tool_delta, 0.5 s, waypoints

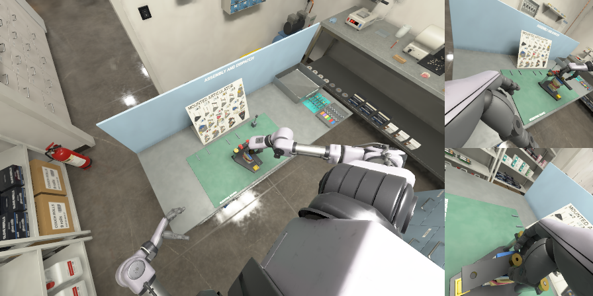R 173 798 331, -3 100 2, -98 -3 17, 33, tips 15 23 124, 23 71 125, 5 71 125, -11 40 66, -27 38 59. L -165 718 -37, 82 55 16, 32 -21 -92, 96, tips 15 12 123, 26 -105 124, 5 -106 125, -16 -106 122, -40 -102 103. Base. Head -48 66. Camera 962, 0 91 41, 100 0 0

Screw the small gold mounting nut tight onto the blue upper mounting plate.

R500498500499505391499t500500500i500499500m500501500r500500500l500500500 L499500500501500499500i500500500m500500500 B500500500
